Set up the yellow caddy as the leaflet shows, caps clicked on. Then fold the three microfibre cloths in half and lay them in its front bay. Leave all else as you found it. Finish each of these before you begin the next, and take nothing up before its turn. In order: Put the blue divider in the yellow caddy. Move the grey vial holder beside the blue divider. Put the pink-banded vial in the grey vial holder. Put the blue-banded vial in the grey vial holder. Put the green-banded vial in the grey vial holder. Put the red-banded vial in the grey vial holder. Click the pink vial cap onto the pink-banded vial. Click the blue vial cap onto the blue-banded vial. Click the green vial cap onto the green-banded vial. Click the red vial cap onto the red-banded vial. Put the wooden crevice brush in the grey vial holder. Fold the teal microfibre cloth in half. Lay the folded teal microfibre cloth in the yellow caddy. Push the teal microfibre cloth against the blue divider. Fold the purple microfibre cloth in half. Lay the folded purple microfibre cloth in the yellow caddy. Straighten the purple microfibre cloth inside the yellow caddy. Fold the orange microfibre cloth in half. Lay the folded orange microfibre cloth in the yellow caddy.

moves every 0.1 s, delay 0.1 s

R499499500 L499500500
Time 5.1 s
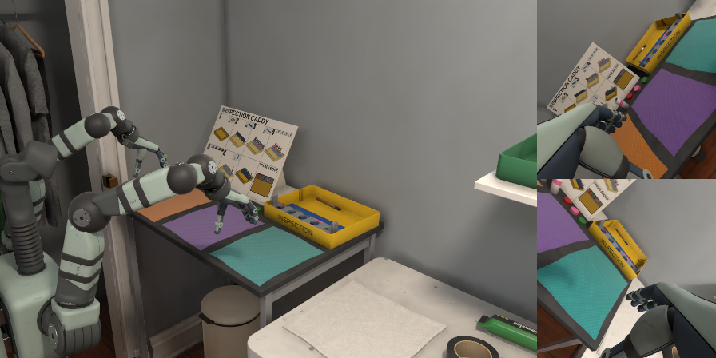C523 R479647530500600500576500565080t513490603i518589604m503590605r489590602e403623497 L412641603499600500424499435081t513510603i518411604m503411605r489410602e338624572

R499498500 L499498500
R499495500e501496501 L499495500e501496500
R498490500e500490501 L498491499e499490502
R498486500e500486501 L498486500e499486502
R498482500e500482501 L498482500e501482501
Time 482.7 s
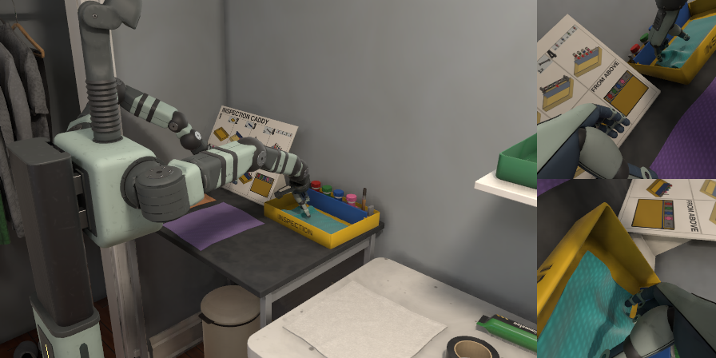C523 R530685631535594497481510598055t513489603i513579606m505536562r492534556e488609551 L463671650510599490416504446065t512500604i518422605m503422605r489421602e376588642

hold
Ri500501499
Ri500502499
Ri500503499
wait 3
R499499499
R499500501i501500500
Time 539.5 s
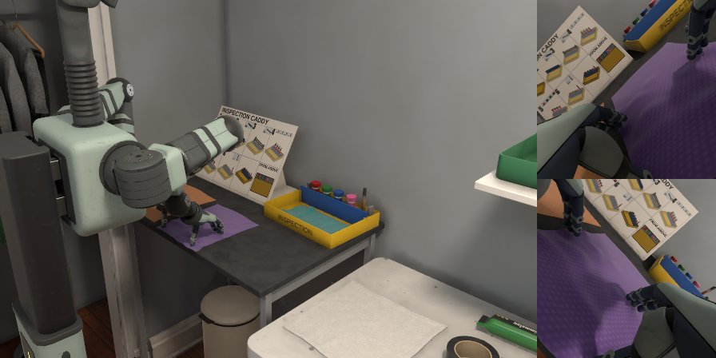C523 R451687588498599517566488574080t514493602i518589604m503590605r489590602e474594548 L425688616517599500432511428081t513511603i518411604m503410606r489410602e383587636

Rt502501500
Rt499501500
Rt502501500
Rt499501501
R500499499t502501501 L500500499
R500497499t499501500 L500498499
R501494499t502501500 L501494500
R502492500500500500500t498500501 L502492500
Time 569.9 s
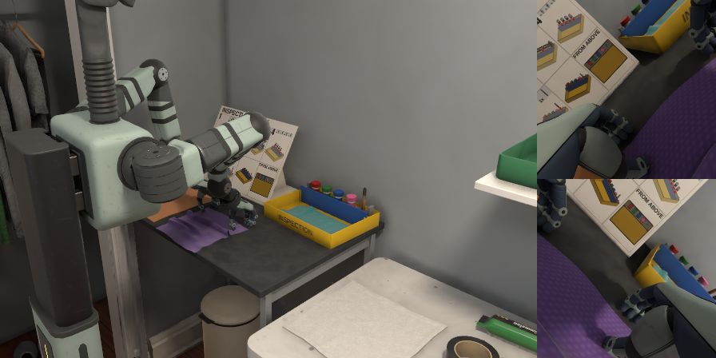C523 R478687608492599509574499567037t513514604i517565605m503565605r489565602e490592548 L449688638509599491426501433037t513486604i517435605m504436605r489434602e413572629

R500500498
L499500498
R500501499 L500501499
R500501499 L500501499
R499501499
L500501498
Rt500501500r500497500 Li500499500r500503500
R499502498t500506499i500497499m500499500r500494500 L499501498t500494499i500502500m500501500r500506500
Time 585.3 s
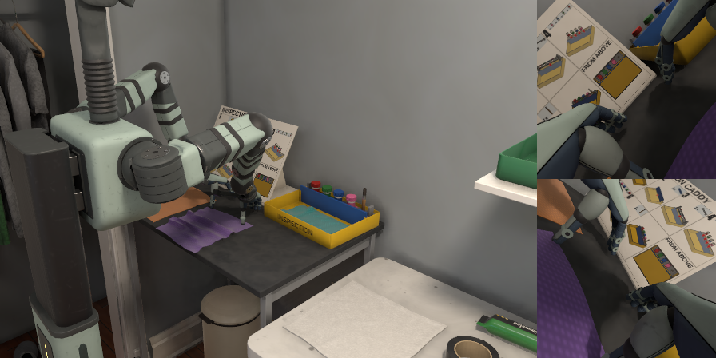C523 R483686626495599514530488595080t513491603i518589604m503589606r489590602e492592547 L460686648517599499425512435081t513511603i518412605m503411606r489410602e414575629

Rt501503501 L495503495
L496504496
L498503498
hold
hold
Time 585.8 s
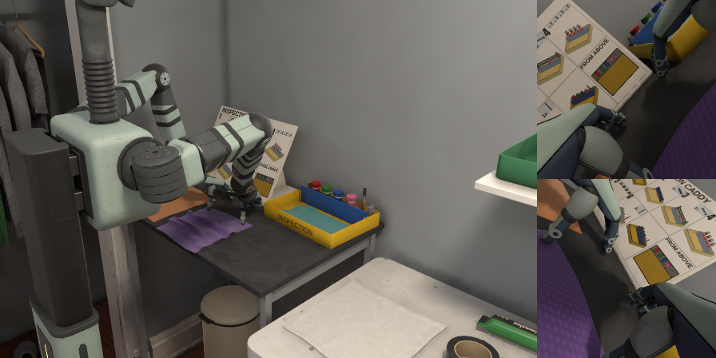C523 R483686626495599514530488595080t513491603i518589604m503589606r489590602e492592547 L458688647517599499425512435081t513511603i518412605m503411606r489410602e414576630

hold
hold
Lt499500500
L500500499
hold
R500501500 L500501499
Lt499499500
hold
R500500499t500503500
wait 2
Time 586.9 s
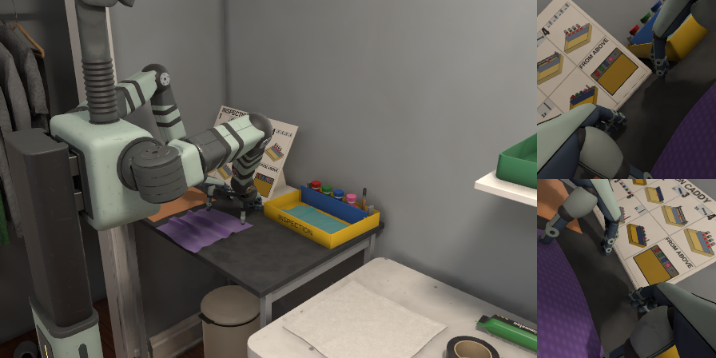C523 R483686626495599514530488595080t513492603i518589604m503589606r489590602e492592547 L458688646517599498425512435081t513511603i518412605m503411606r489410602e414576630

hold
Rt500502501
Lt499498501
R500501500t500503501 L501500501
R500501500t500502500 L503500502
R500501501 L504500503t499497501
R501501501 L505500503
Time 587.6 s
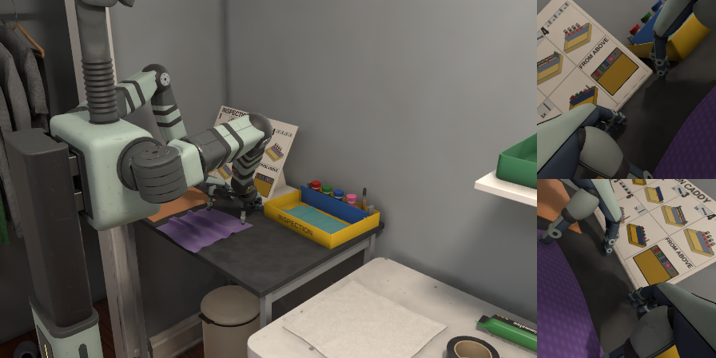C523 R483686626495599514530488595080t513491603i518589604m503589606r489590602e492592547 L459688647517599498425512435081t512513602i518412605m503411606r489410602e414576630

R501500501 L505500504t500495502
R501500501t500503501 L504500504
R501501502 L504500503
R501501501 L504500503t500495502
R501501501 L505500503
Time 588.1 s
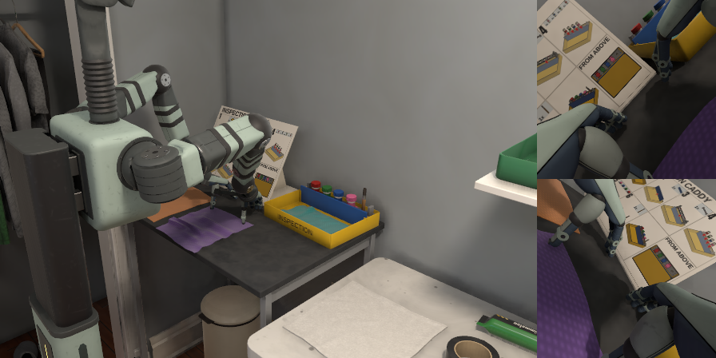C523 R484686627495599514530488595080t513490602i518589604m503589606r489590602e491592547 L461688649517599498425512435081t513511603i518412605m503411606r489410602e414576629

R501500501t499504501 L505500503
R501501501 L505500503t500495502
R501501501 L504499504
R501500501 L504500503t500495502
L504500503t499496501
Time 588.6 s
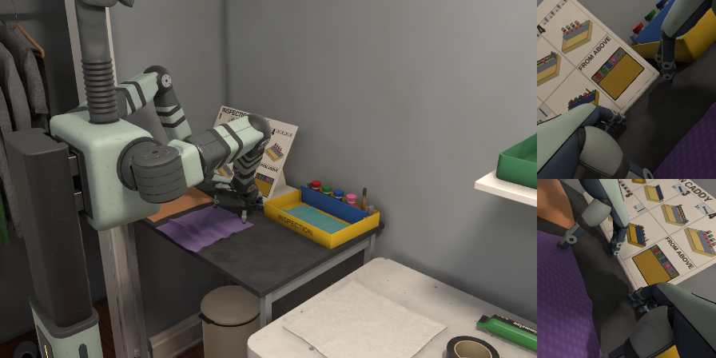C523 R484686628495599514530488595080t513490603i518589604m503589606r489590602e491593548 L463688652517599499425512435081t513510604i518412605m503411606r489410602e415577629

R501501501 L505500503
R501501501t498503500 L505499503
L503499502
R501501500
hold
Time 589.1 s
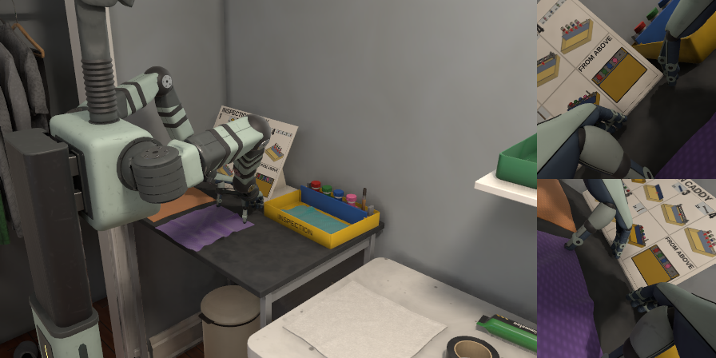C523 R485686628495599514530488595080t513491603i518589604m503589606r489590602e491593548 L465688653517599499425512435081t512509604i518412605m503411606r489410602e416578629

Rt498504501 Lt500498501
hold
hold
Rt498504501 Lt501499500
hold
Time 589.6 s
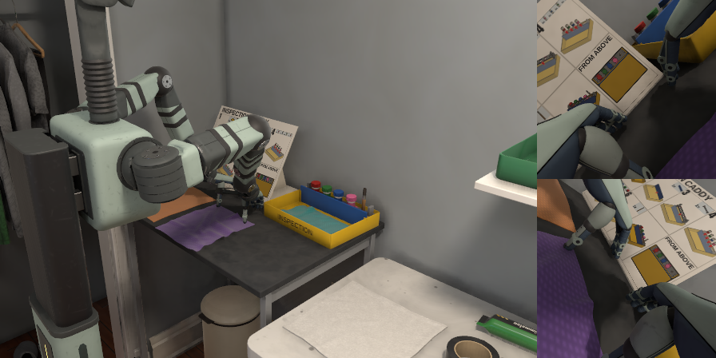C523 R485686629495599514530488595080t513490603i518589604m503589606r489590602e491593548 L465688653517599499425512435081t512509604i518412605m503411606r489410602e416578629

Lt501500500
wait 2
Lt501501500
hold
Lt501501499
Lt501501499
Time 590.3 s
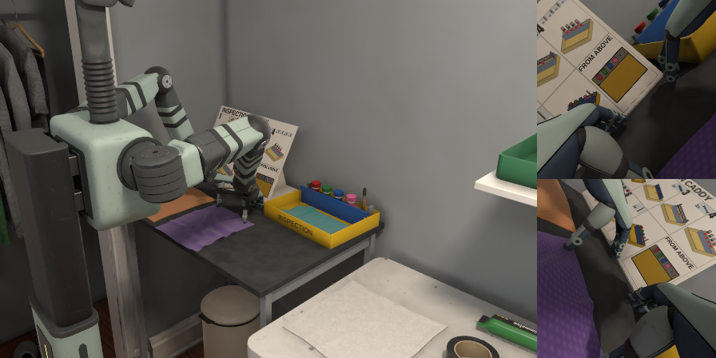C523 R485686629495599514530488595080t513491603i518589604m503589606r489590602e491593548 L465688653517599499425512435081t513509604i518412605m503411606r489410602e416578629

Lt501501499
Lt501501500
R500500499
R500498498 L500497498t501501500
R499495498501502500500 L500494497
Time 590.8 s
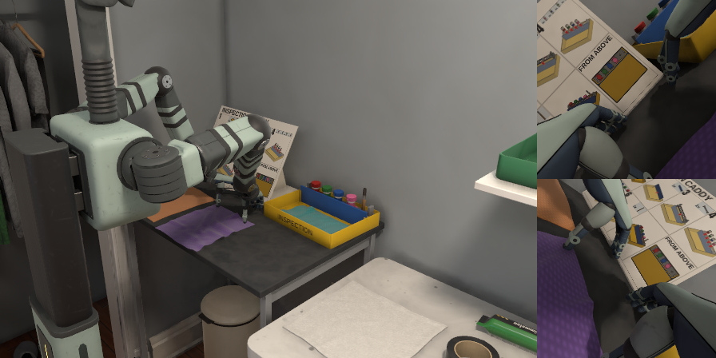C523 R485686629495599514530488595080t513491603i518589604m503589606r489590602e491593548 L465688653517599499425512435081t513510603i518412605m503411606r489410602e416578629

R497491496501504500500 L500490496
R495487495501504500500t500498500 L500487494t499500500
R494485495501505501500t501496500 L499485493
R495485495500505501500 L499485493
R497488495500504501500t501498500 L500489495
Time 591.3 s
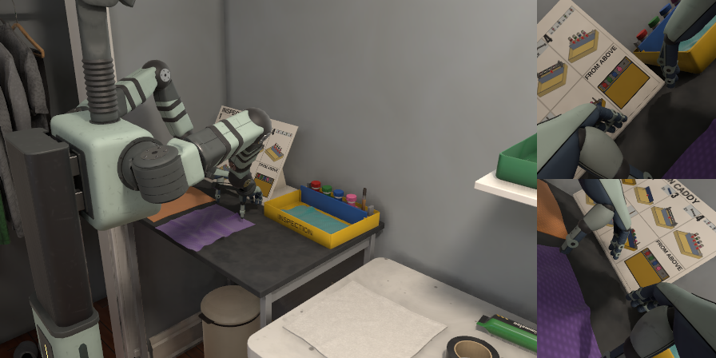C523 R483681627495599515537487592080t512491603i518589604m503589606r489590602e491589547 L465682651517599499425512435081t513511603i518412605m503411606r489410602e415573628

R498491496500503500500 L500492496
R499495498500502500500
R499498499
hold
hold
hold
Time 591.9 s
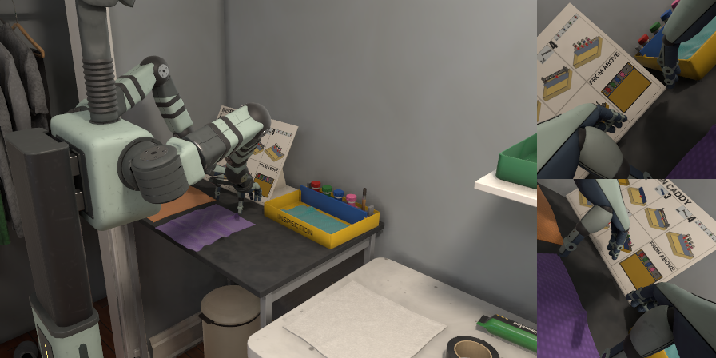C523 R482678626495599515541488590080t512490603i518589604m503589606r489590602e491586547 L465679650517599499425512435081t512511603i518412605m503411606r489410602e414569627

hold
B495502500
B483505500
L498498498 B470509500
B458512500
B449515500
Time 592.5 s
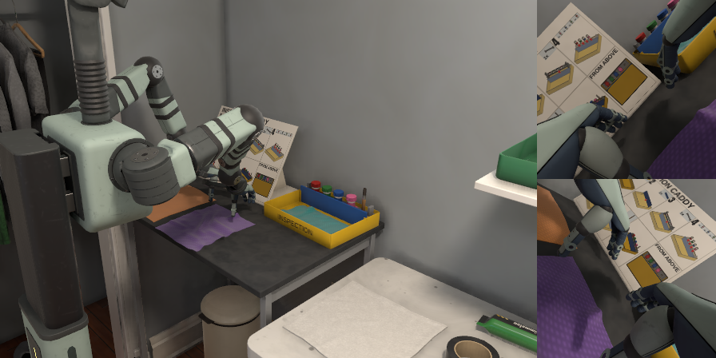C523 R474678623495599515541488591080t512490603i518589604m503589606r489590602e484585544 L458680647516599498425511435081t512511603i518412605m503411606r489410602e407569624

B443516501
B442517501
B444517500
B450515500
B459512500
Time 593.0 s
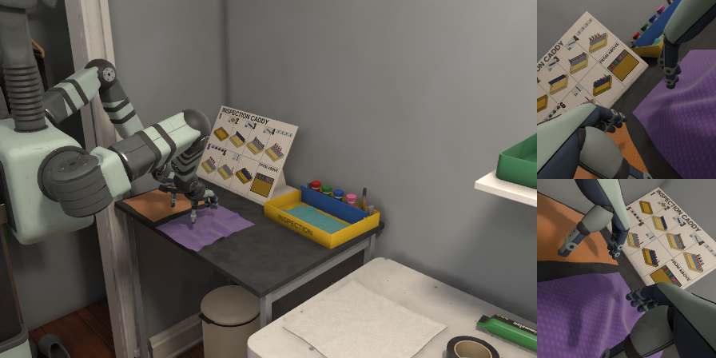C523 R444678609496599515541488591080t512490603i518589604m503589606r489590602e456586531 L427679633517599499425512435081t512511603i518412605m503411606r489410602e379569611

B469509500
B482505500
hold
hold
hold
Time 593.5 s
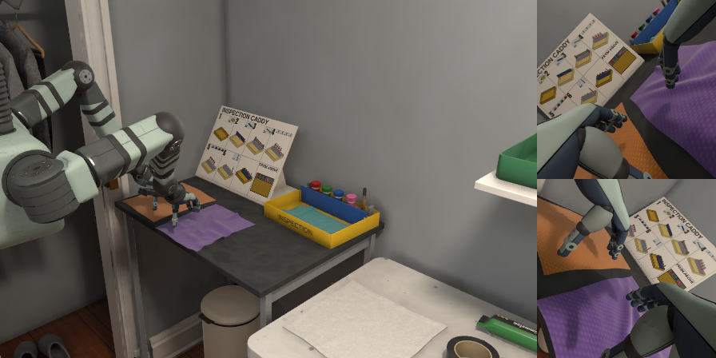C523 R433678604496599515541488591080t512490603i518589604m503589606r489590602e442586525 L417679628517599499425512435081t512511603i518412605m503411606r489410602e366570605

hold
hold
hold
hold
hold
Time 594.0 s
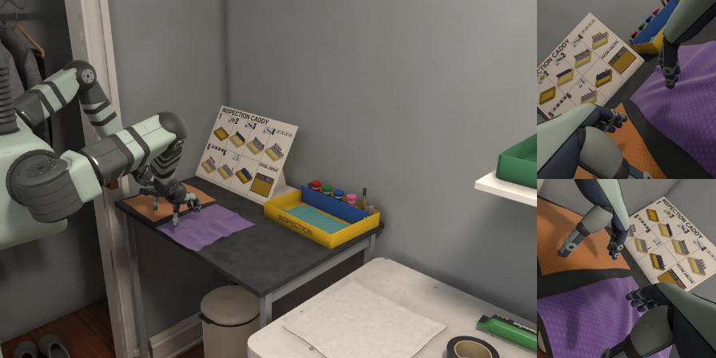C523 R433678604496599516541488591080t512490603i518589604m503589606r489590602e443586525 L417679628517599499425512435081t512511603i518412605m503411606r489410602e366569605

hold
hold
hold
hold
hold
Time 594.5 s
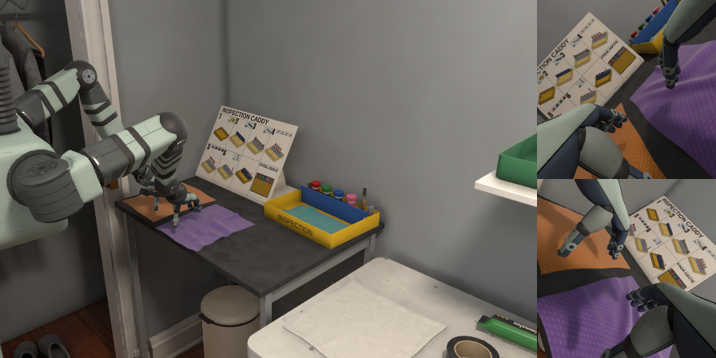C523 R434678605495599515541488591080t512490603i518589604m503589606r489590602e442586525 L417679629517599499425512435081t512511603i518412605m503411606r489410602e366569605

hold
hold
hold
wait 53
R502499497500501500500 L501499497
R505500494500503500500 L503500496
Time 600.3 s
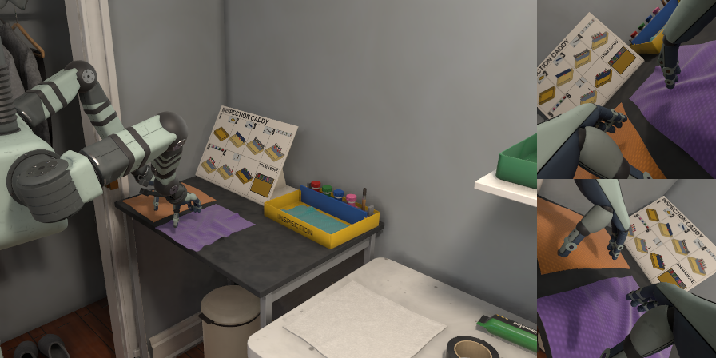C523 R434678605495599515541488591080t512490603i518589604m503589606r489590602e443586525 L417679629517599499425512435081t512511603i518412605m503411606r489410602e366569605

R509501492500504500500 L505501494500499500500
R512501490501505500500 L506501492
R514501488501507500500 L507501490500499500500
R515502487500508500500 L508502489
R516502486500508500500 L509502490501498500500
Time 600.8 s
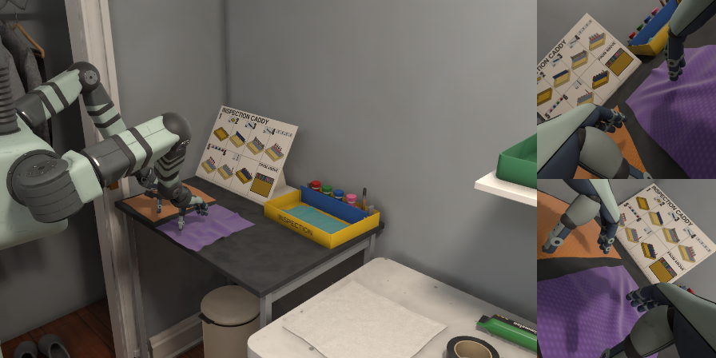C523 R440679600497599516550487586080t512490603i518589604m503589606r489590602e445586523 L421680625517599499426512434081t512511603i518412605m503411606r489410602e369570603

R516502486500508501500 L509502490
R517501487500508500500 L509502490500499500500
R516502486500507500500 L509502489500499499500
R516502486501507500500 L508502490500498500500
R517502487501508500500 L508503490
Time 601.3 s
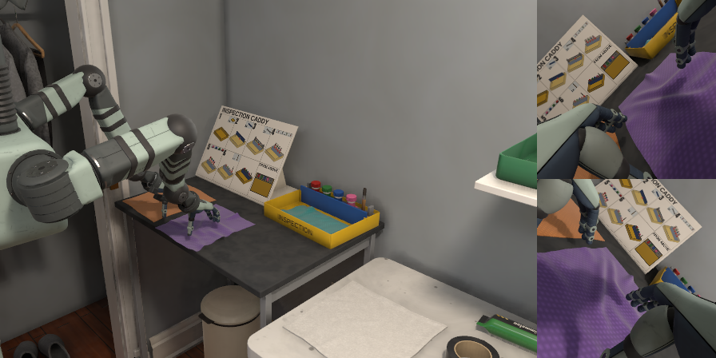C523 R449680593498599517562488578080t512490603i518589604m503589606r489590602e449586520 L425682620517598499428512432081t512511603i518412605m503411606r489410602e373572600

R516503487500508500500 L508504491500499500500
R514504488500508500500 L506505493
R511506491500505500500 L504507495
R507508494500502500500 L502507496
R503509496 L501506498
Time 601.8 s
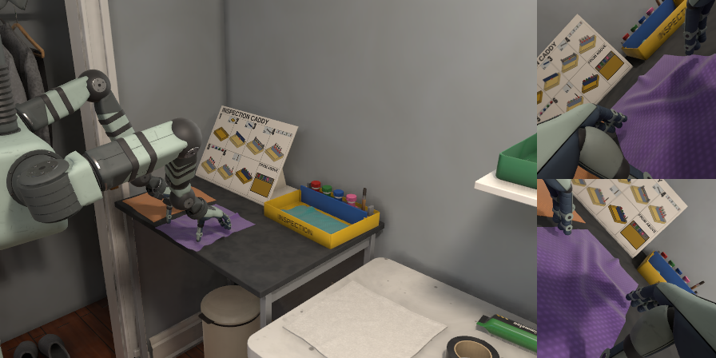C523 R457683588500598517571488570080t512490603i518589604m503589606r489590602e452587517 L429685617517599499429512431081t512511603i518412605m503411606r489410602e377575598

R501507497 L500504499
R500503499 L499502499
hold
R499499499
hold
hold
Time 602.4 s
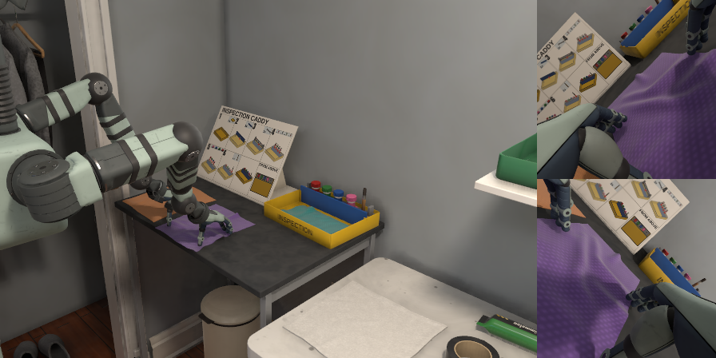C523 R458686587500599517571488569080t512490603i518589604m503589606r489590602e452589517 L429687617517599499429512431081t512511603i518412605m503411606r489410602e378577598

hold
hold
hold
R499499500
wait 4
R499500499
R499502499 L500501499
R499502499 L500502499
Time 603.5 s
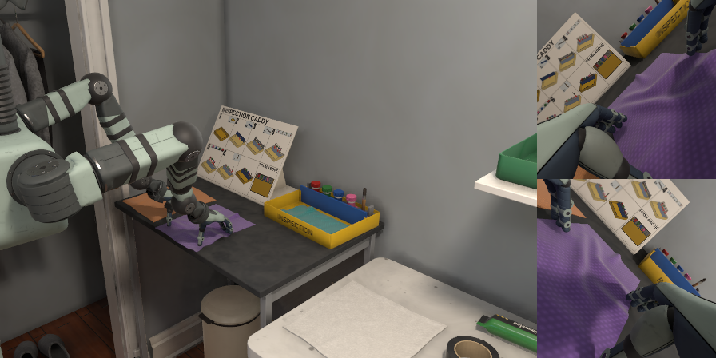C523 R458686588500599517571488569080t512490603i518589604m503589606r489590602e452589517 L429687617517599499429512431081t512511603i518412605m503411606r489410602e378577598

R499502499 L500502499
hold
R499501499t501500500 L499501499
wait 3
Lt501499501
hold
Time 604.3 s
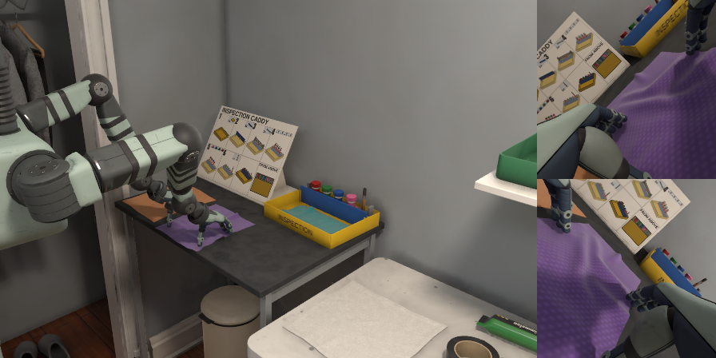C523 R458686588500599517571488569080t512489603i518589604m503589606r489590602e452590517 L429688617517599499428512431081t512511603i518412605m503411606r489410602e378578598

Rt502501501
hold
hold
R499501498
R497501497 L498501497t501499500
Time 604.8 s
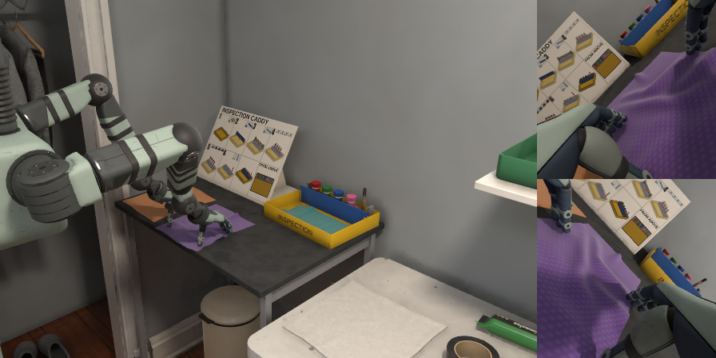C523 R458686588500599517571488569080t512489603i518589604m503589606r489590602e452590517 L429688617517599499428512431081t512511603i518412605m503411606r489410602e378578598

R496501496t502500500 L496501496
R495501496 L495501496
R495501496 L495501496
R495501496t501497499 L495501495t501503499
R495501496t502495499 L495501495
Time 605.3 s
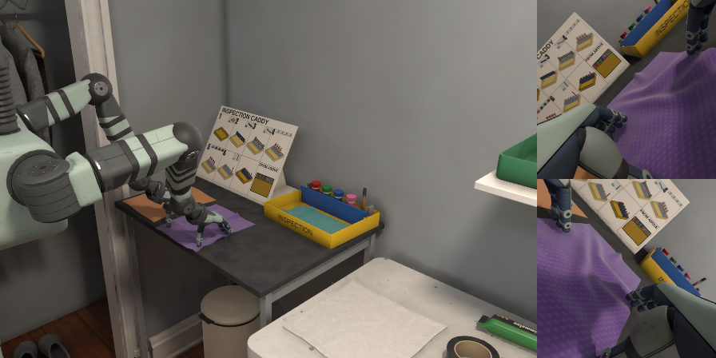C523 R457686587500599517571488569080t513493604i518589604m503589606r489590602e452589517 L428688616517599499428512431081t513507604i518412605m503411606r489410602e378577598

R494501495t501494498 L495501495
R494502495t501493498 L495501495t501505498
R495501495t501494498 L495501495
R496501496t500494498 L495501496
R497501497
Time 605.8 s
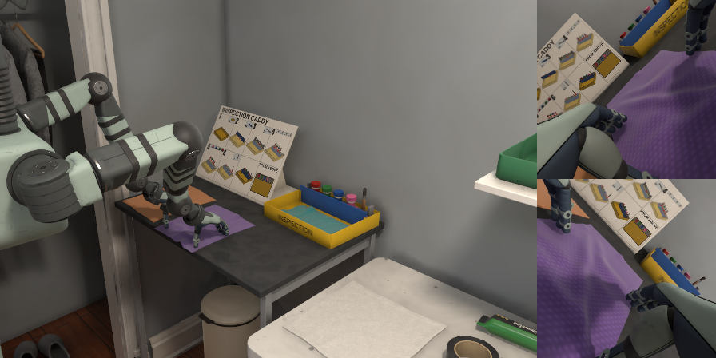C523 R455686585500599517571488569080t514491604i518589604m503589606r489590602e452589517 L426688614517599499429512431081t514507603i518412605m503411606r489410602e378577598

Lt500502499
Rt499498499 Lt499501500
Lt499499500
Rt499499499
Lt499498500
Rt498499499
hold
Rt498499500 Lt498498501
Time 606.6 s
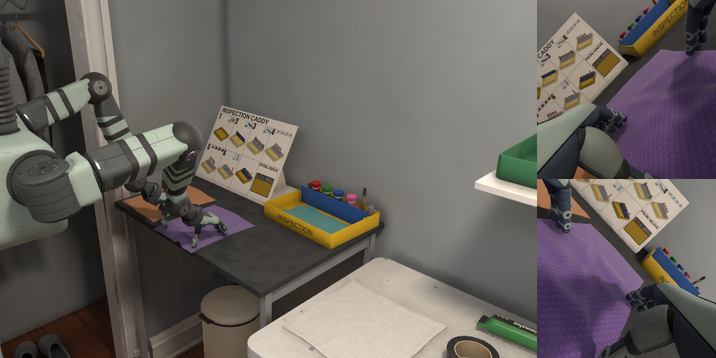C523 R454686585500599517571488569080t514489602i518589604m503589606r489590602e452589517 L426688613517599499429512431081t514507603i518412605m503411606r489410602e378576598

Lt498499500
R499499499t498500500 L499499499
R499497498 L499497499t498499500
R499494498 L499494499t498499500
R498491498t499503501i500498501m500498500r500498500 L497491498t499499502i500503501m500504500r500504500
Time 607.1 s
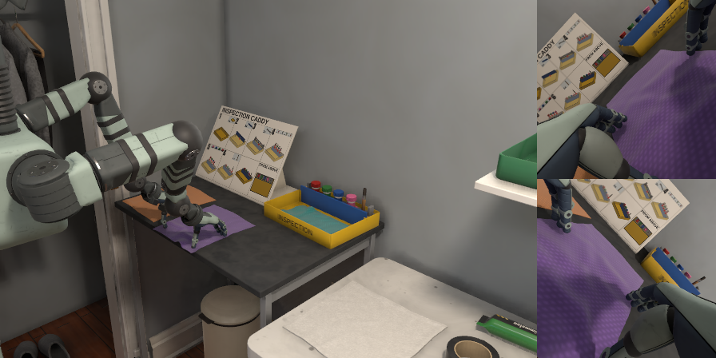C523 R454686584500599517571488569080t512488603i518589604m503589606r489590602e452588517 L426687613517599499429512431081t513506603i518412605m503411606r489410602e378576598

R495492495502500499500t500503501 L494492495502499498500t500501501i500501500m500502499r500502500
R491494492503500497500i500497501m500499500r501500500 L491494492504499496500t500501501i500502500m500503499r500504500
R490497491504500495500t501503502i500497501m500497500r500497500 L490496490504500496500m500501500r500502500
R488498491504500495500t501506502m500499500r500495500 L489498490504501496500t500498500i500497499m500501500r500501500
R488499490504500496500t501500501i500501500m500501500r500500499 L488499489504500496500i500499499m500503500r500503500
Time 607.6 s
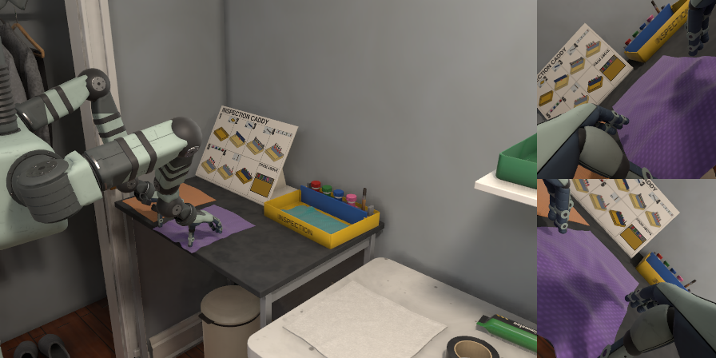C523 R451683581505598522570481569080t512493604i518586605m503587606r489587602e452586516 L422684610522598504430519431078t512507604i517418606m503414605r489414602e377574597

R488499490505500496500t500501500i500498500m500498500r500499500 L487499489504500496500t500495501i500498499m500502500r500505500
R488499490504500496500t500503500i500497500m500496500r500496500 L488498489504500495500t501500500i500496499r500501500
R488499490504500496500t500503500i500498499 L488499489504500495500t500497500i500498499m500503500r500502500
R488500490504500495500i500501499m500496500r500495500 L488500490505500496500t500497500i500499499m500505500r500504500
R489501491504500495500t500501500i500502499m500496500r500496500 L489501491505500496500i500502499m500505500
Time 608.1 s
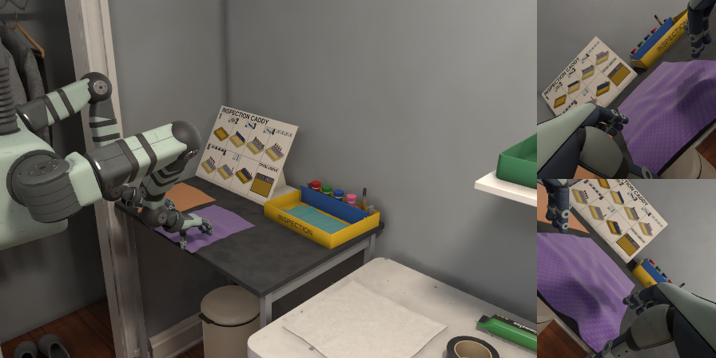C523 R445683576512595529569470566072t513496605i518579607m503583606r489581602e451589518 L416684605530595512432530433073t513502605i517417606m503418605r489418602e378576598

R491504493505500495500t500504500i500500499m500496500r500495500 L491504491504500495500t500496499i500503499m500505500r500505500
R492507494506500495500t500502499i500508498m500496500r500495500 L493507493505500494500t500497500i500504500m500505500r500504500
R494509495506500494500t500503500m500496500r500496500 L495509494506500494500t500496500i500506500m500505500r500504500
R495511495505500494500t500503500m500495500r500496500 L496511495506500494500t500496500i500506500m500504500r500504500
R495510495505500495500t500504500m500495500r500497500 L496511496505500495500t500496500i500505500m500503500r500504500
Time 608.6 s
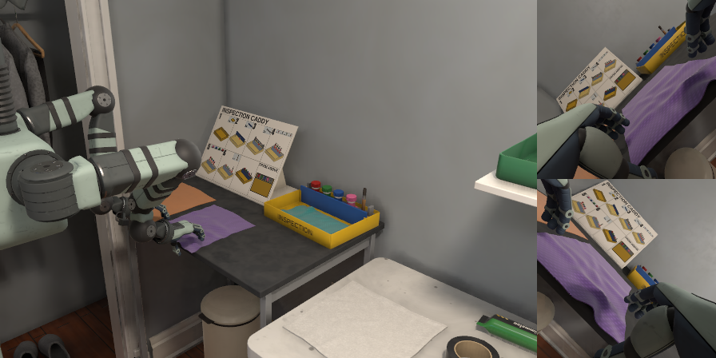C523 R441686573522590538565457563068t513500605i518585606m503577606r489575602e450600519 L412687602539590521435543437060t513497605i517423605m503426605r489425602e378587601

R495508496505500495500m500495500r500497500 L496509496505500495500t500498500i500502500m500501500
R496506497504500496500t500503500m500496500 L497506496504500496500t501488500i500508501m500505500r500502500
R497505497503500497500t500503500 L498505497502500497500t500499500i500503500m500502500
Rt500503500 Lt500495500i500504500m500502500
Rt500503500 Lt500503500i500499500m500499500
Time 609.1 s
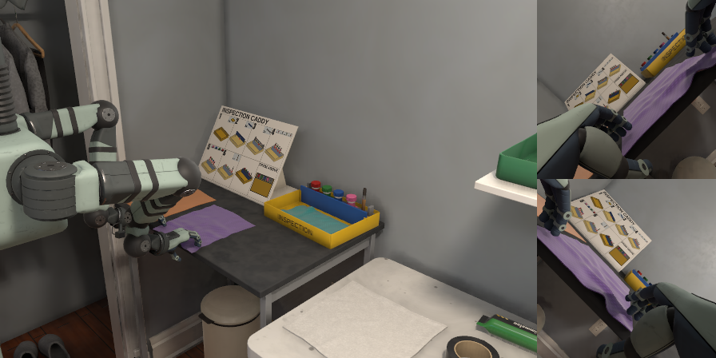C523 R440690572528585544562449560061t513505605i518587605m503571606r490571602e450611518 L411691601545585527439551440047t513490605i517430606m503430605r490429602e379597601

Rt500504500i500497501m500498500r500502500 L500499499501500500500t500502500
Rt500499500i499500500m500500499r500499500
Rt500501500i500497500r500499500
Ri500495500m500501500r500499500 L499500499
Ri500491500
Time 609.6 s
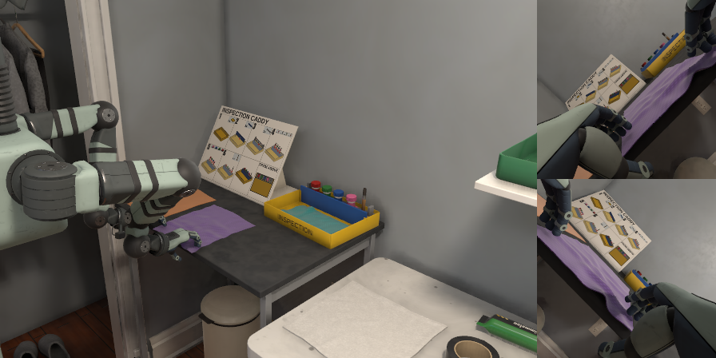C523 R440690572528585544562449560057t513507605i517584606m504571605r490571602e450612518 L411691601545585528439552440050t513492605i517430606m503429605r490429602e379598601

Ri500490500
Rt500501500i500496500m500499500
Rt500515498i500495500m500495499
R500500500t499500500i500499500m499500500 L501499500
R502500502i500497500m500501500 L503500502
